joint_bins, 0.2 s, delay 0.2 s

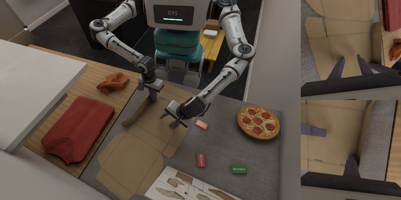R joints 94 17 -106 91 93 -71 88, 459 -26 22, 2 7 -100, -26 -96 -7, 0. L joints 81 22 -90 53 115 -75 10, 572 78 30, -13 -48 -87, -22 -84 50, 51. Torso joints 337. Base. Camera 948 205 770, -52 -28 -81, -32 94 -11

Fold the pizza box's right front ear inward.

134 122 134 133 133 121 138 0 128 128 128 128 128 128 128 104 128 128 128 128
